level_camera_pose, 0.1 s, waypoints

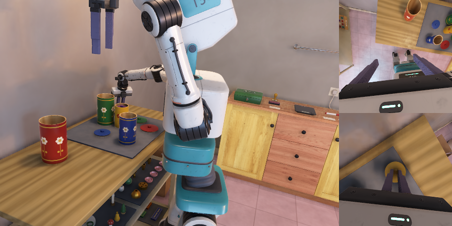R -281 640 1716, -11 97 23, 89 0 45, 16. L -205 122 887, 0 100 0, 6 0 100, 128. Base. Camera 676, 3 35 94, 100 -9 0
R430660679489597523589500545016 L449530472500600500506500600128 B500500500

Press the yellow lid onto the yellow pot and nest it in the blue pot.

R430655679488597523589500545000
